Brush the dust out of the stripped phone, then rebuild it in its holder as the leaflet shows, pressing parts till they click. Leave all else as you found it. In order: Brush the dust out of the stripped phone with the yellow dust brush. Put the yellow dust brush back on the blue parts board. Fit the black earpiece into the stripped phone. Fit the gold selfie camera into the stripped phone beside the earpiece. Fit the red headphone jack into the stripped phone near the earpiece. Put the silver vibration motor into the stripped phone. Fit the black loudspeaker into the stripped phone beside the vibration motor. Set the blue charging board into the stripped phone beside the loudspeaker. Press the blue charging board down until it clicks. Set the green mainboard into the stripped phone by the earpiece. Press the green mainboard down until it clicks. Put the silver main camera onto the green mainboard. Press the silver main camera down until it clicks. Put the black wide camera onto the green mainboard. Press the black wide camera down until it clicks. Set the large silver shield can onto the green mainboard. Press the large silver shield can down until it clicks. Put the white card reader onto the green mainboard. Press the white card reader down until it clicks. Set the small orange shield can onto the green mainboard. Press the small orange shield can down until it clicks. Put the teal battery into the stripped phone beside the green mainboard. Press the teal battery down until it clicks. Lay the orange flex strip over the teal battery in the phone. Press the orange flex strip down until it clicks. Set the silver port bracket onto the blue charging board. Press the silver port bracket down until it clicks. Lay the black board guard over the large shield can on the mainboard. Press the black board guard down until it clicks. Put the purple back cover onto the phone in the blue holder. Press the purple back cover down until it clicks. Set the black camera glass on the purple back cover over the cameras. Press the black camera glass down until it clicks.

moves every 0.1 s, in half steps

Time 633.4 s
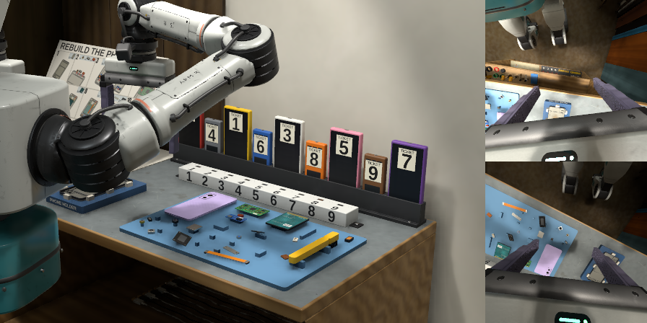C518 R453613628500600500406500535128e505557575 L380615632500600500406500534128e306560638

hold
B500500505
B500500517
B500500533
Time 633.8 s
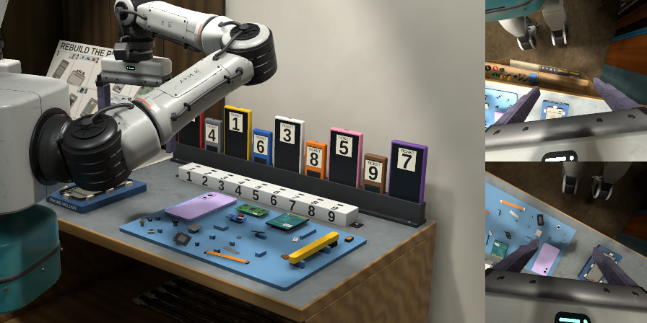C518 R450613630500600500405500532128e505557578 L377615631500600500405500531128e304560637

R497500501 L497500501 B500500548
B500500559
R497500501 B500500565
L498500499 B500500566
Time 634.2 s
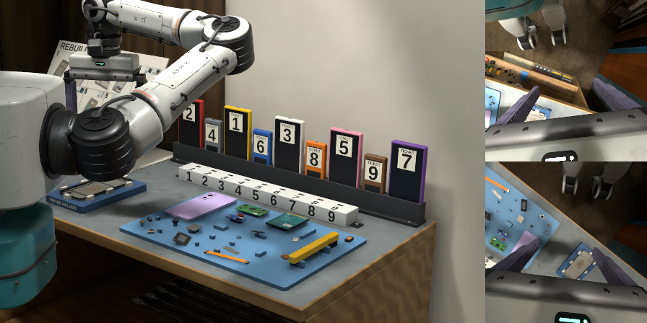C518 R432614640500600500401500514128e496557598 L360615628500600500401500512128e289560621

B500500563
B500500555
B500500544
L502500501 B500500529
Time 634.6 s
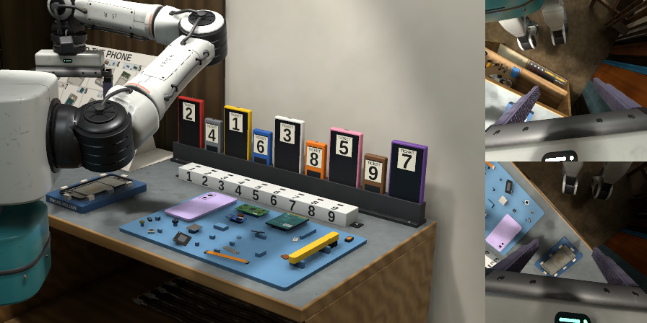C518 R416614645500600500400500499128e484557615 L347615623500600500400500498128e276560602

R503500499 B500500512
R504500500 L504500500
hold
L500500500
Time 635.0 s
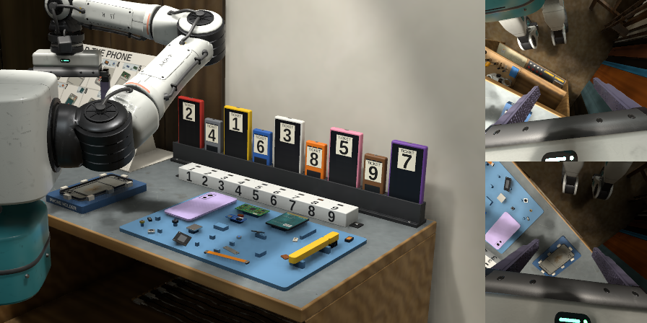C518 R415613646500600500400500497128e483557617 L346615622500600500400500496128e275560600

hold
hold
hold
R522502495500506500500
R548504488500514500500
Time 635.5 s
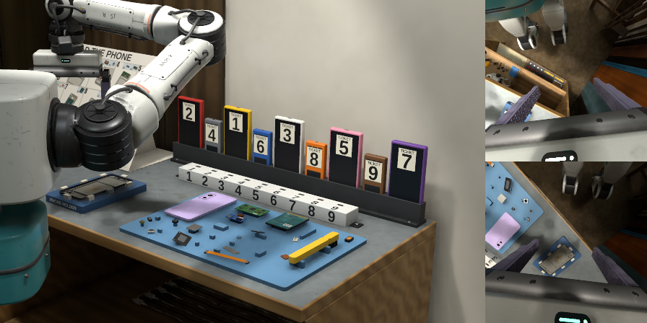C518 R416614646500600500400500499128e485557616 L346615622500600500400500496128e275560600

R575506484500520500500
R591506480500524500500
R601508476500526500500
R603508476498528499500e575520434
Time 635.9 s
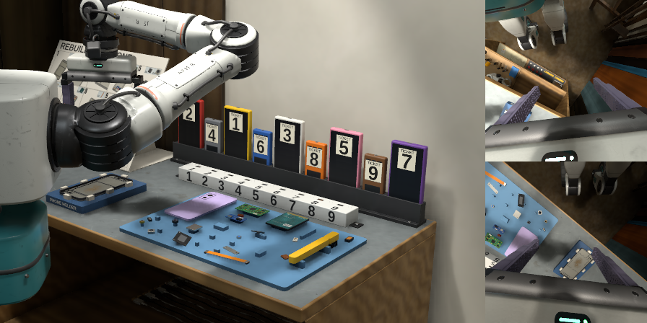C518 R433615642500600500401499514128e501561606 L346615622500600500400500496128e275560600

R603508476498528499500e569522430
R603508476498528499500e562528428
R605508477498528499500e556534427
R605508477499528497500e550536425
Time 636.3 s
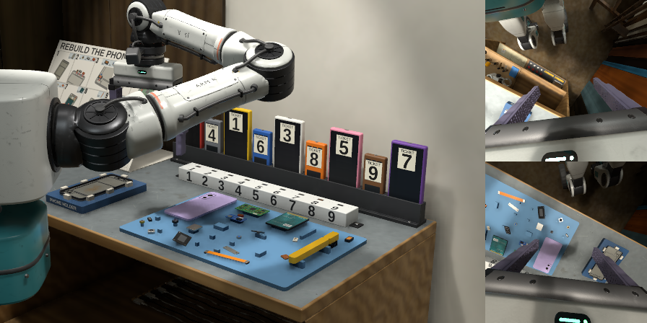C518 R459617636499600500407499537128e515568589 L346615622500600500400500496128e275560600

R603508476499528497500e542538427
R603508476498528499500e534536429
R602508477498528499500
R602508477501528498500
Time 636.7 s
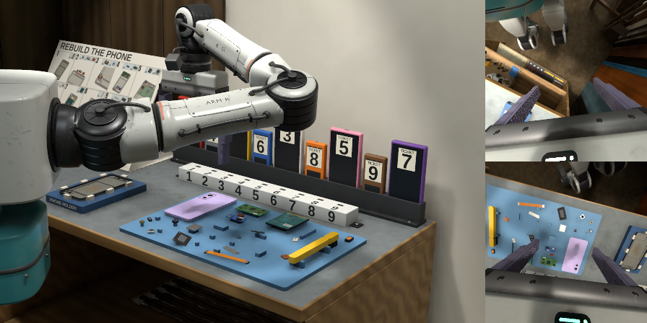C518 R482619630499600500418499557128e523576573 L346615622500600500400500496128e275560600

R597508479501526498500
R588506480499524497500
R569504485499518497500
R547504490498512499500
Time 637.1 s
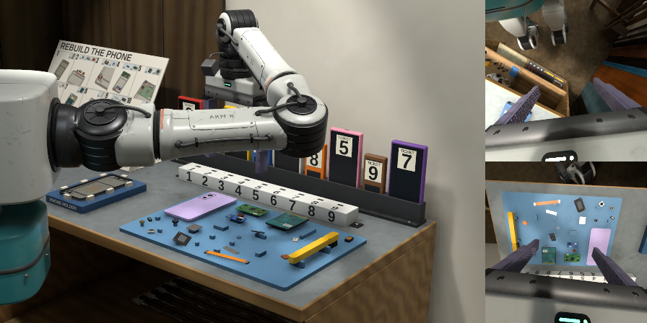C518 R501620626499600500429499570128e526583561 L346615622500600500400500496128e275560600

R525502495
R507500500499502497500
hold
hold
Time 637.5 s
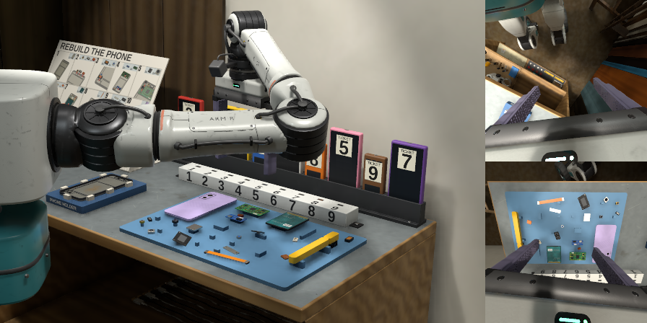C518 R504621625500600500431500572128e526583560 L346615622500600500400500496128e275560600

R508512495500516500460
R514526490500532500460
R521538485500550500460
R527542484502564501500
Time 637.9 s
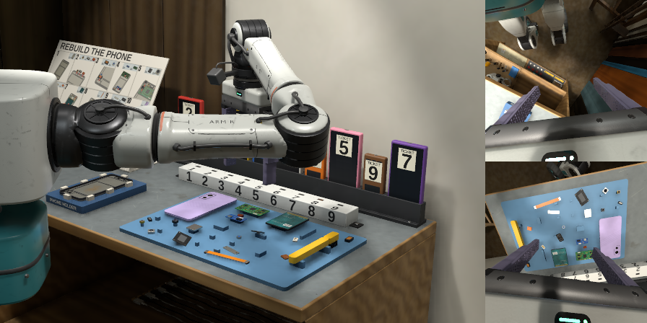C518 R507626623500600500450501586118e526586556 L346615622500600500400500496128e275560600

R531542482502570501460
R530540479500572500460e498524463
R530536479500574500460e497524467
R532532480500574500460e497518467
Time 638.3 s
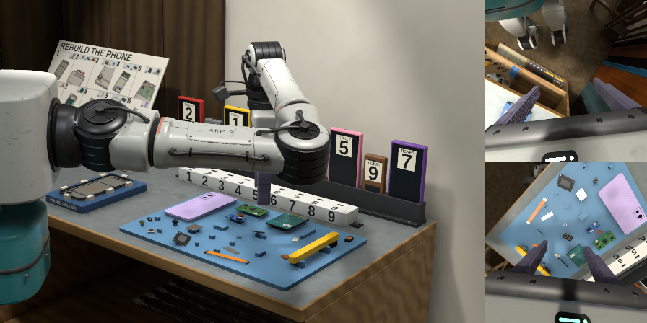C518 R513635619500600500503500600080e526591548 L346615622500600500400500496128e275560600

R533528478500574500460e496516469
R532524480500574500467e496516473
R532520480500572500500
R532518480500572500500
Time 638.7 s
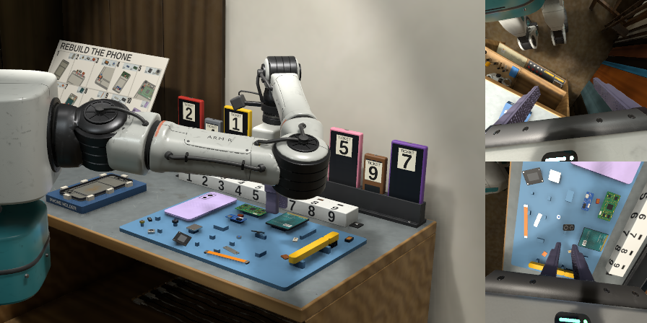C518 R521640614500600500556500583025e525594542 L346615622500600500400500496128e275560600

R530516479500574500500
R530512479500574500500
R533510478500574500500e496494473
R532508480500574500500e496486476
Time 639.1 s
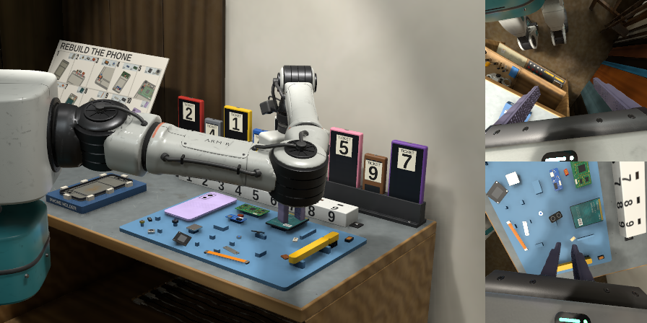C518 R528643609499600500592501539025e524594536 L346615622500600500400500496128e275560600

R532504480498574499500e496492483
R532502480501574498500e495504482
R532504480501574498500e495494478
R530502479500572500500e496488483
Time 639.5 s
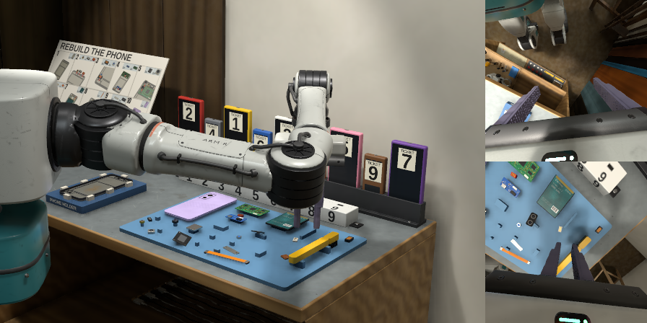C518 R535644605500600500598500482025e523593532 L346615622500600500400500496128e275560600

R529500481500566500500
R524500485500558500500
R518502487500542500500
R512504493500526500500
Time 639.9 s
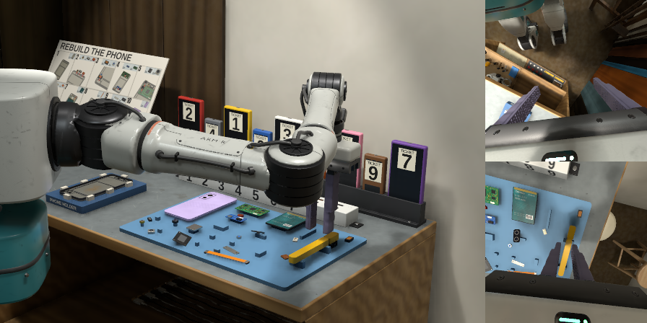C518 R540644601500600500582501443025e522592529 L346615622500600500400500496128e275559600

R507502497498512499500
hold
R500500500500500500500
hold
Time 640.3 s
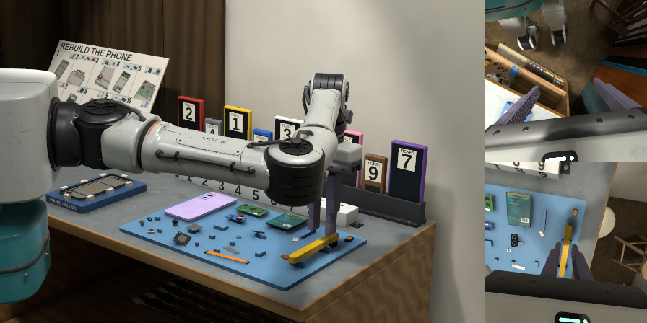C518 R541645601500600500578500438025e522591530 L346615622500600500400500496128e275560600

R502502504
R514512519
R524522532
R518526523
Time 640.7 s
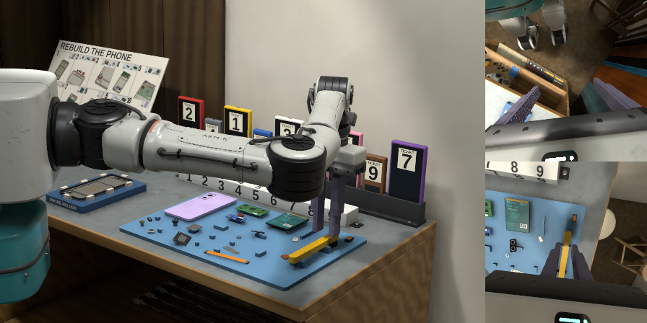C518 R544647604500600500578500438025e523590533 L346615622500600500400500496128e275559600

R506524509
R502518501
R500512500
hold
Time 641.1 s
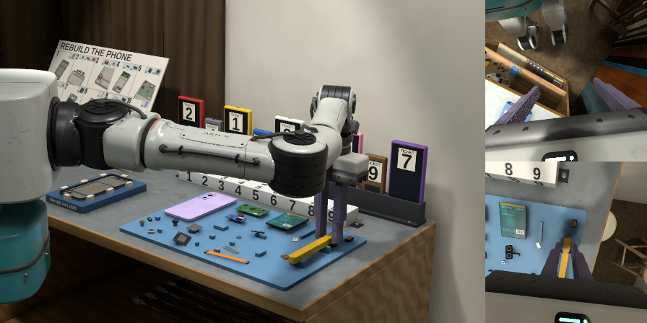C518 R544651606500600500579500438025e523590534 L346615622500600500400500496128e275559600

R500502500
Re500506500
hold
hold
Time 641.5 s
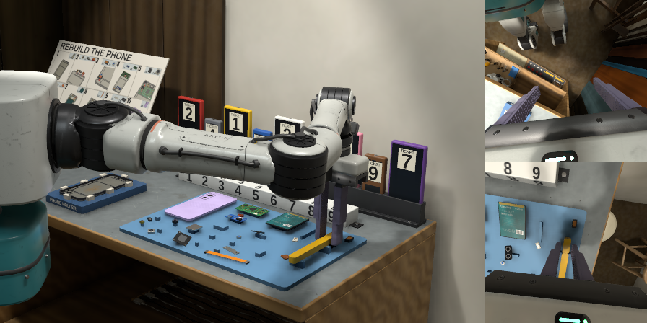C518 R545652606500600500578500438025e523591534 L346615622500600500400500496128e275560600

R498500499500500500475
hold
hold
hold
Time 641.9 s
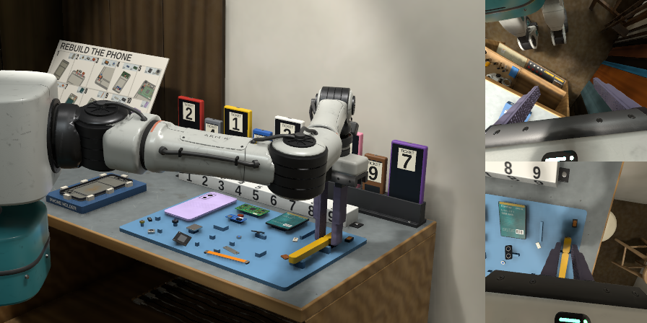C518 R544652606500600500579500438025e523591534 L346615622500600500400500496128e275560600

hold
hold
hold
hold
R500482500
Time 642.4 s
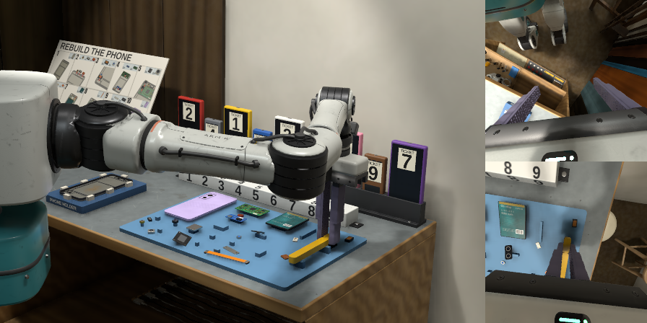C518 R544651605500600500578500438015e523591534 L346615622500600500400500496128e275560600

R496466502
R474458514
R448460529
R425472543
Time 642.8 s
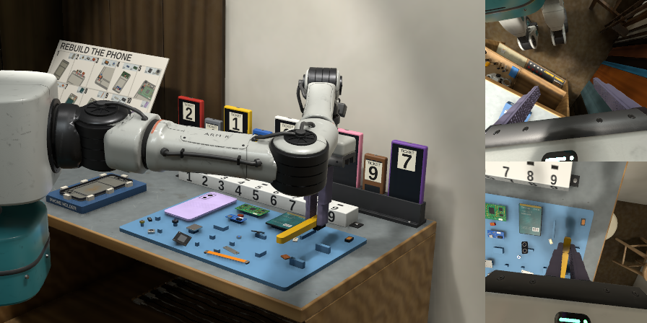C518 R537643610500600500578500438015e524590536 L346615622500600500400500496128e275560600

R414486549
R407496552
R406500554
R406500551
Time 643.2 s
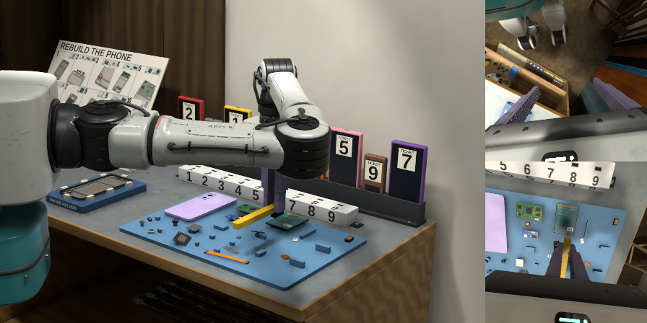C518 R516642622501600500578499438015e526587547 L346615622500600500400500496128e275560600

R406500551
R407500552
R407500552
R407500552e487484580
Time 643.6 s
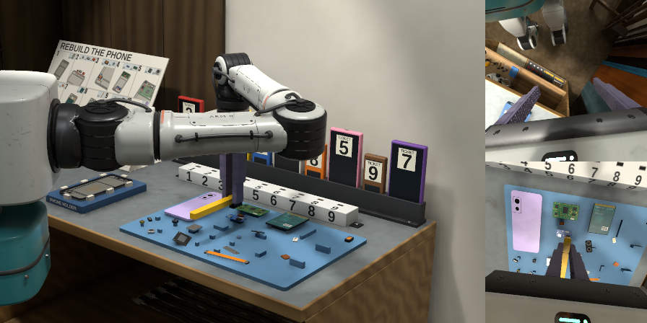C518 R495642633500600500578499438015e526585563 L346615622500600500400500496128e275560600

R407500552e482480584
R407498552e476480586
R407500552e468480587
R407500552
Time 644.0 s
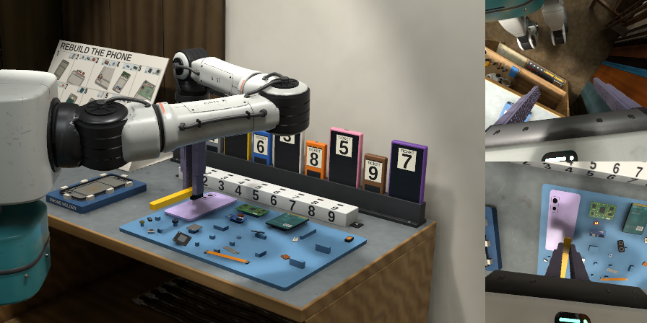C518 R475642645501600499578499438015e520580583 L346616622500600500400500496128e275560600

R407498552
R406500551
R407500552
R406500554
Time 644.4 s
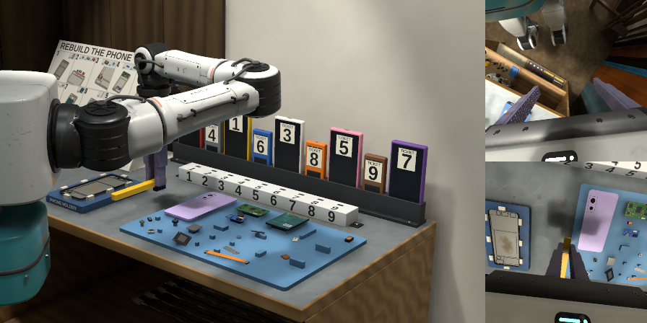C518 R454642657500600499578499438015e509577602 L346615622500600500400500496128e275560600

R407500552
R416500546
R429500540
R451504528
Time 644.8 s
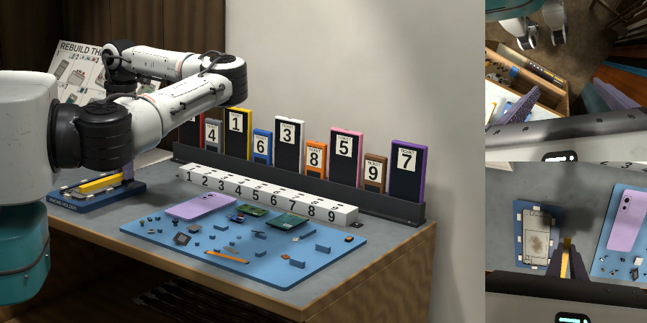C518 R436642666500600499578499438015e494577616 L346615622500600500400500496128e275560600

R473508516
R488506507
hold
hold
hold
